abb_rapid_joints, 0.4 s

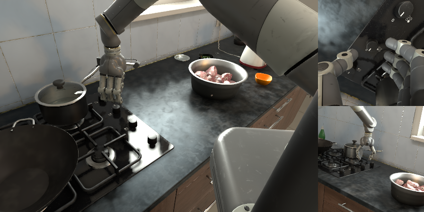R joints -42 60 3 64 -21 66 -145, 569 483 100, -1 0 -100, -99 14 0, 56, tips 0 -40 176, 30 38 178, 0 39 178, -30 38 178. Torso joints 884. Camera -184 291 586, 81 1 -58, 5 -100 4
MoveAbsJ [-42.0,60.4,2.8,63.9,-20.8,65.8,-144.7], vmax, fine, tool0;
g_MoveTo 56.2;
Set_thumb [0.0,-40.5,176.0];
Set_index [30.3,38.2,178.2];
Set_middle [0.0,39.0,178.1];
Set_ring [-30.3,38.2,178.2];
Set_torso [883.8];

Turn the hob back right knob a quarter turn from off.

MoveAbsJ [-42.1,61.1,2.8,64.1,-20.7,64.4,-144.0], vmax, fine, tool0;
g_MoveTo 56.5;
Set_thumb [0.0,-41.0,175.9];
Set_index [30.3,38.5,178.2];
Set_middle [0.0,39.0,178.5];
Set_ring [-30.3,37.9,177.9];
